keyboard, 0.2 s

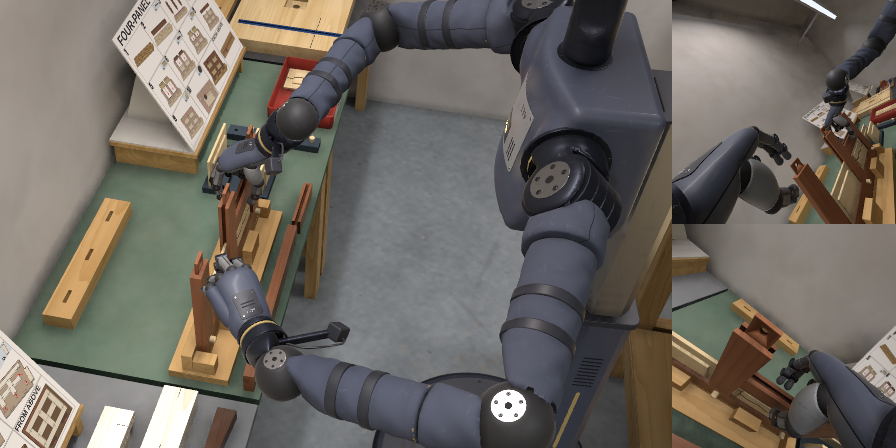R -123 1130 1187, 0 100 0, -98 0 17, 33, tips 15 23 124, 24 70 126, 6 70 126, -10 40 66, -21 39 59. L -105 1012 861, -33 70 64, 32 72 -62, 35, tips 15 -22 125, 24 -72 126, 6 -72 125, -9 -40 66, -21 -39 60. Camera 2125, 4 71 71, 100 -5 0

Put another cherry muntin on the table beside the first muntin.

R> f4
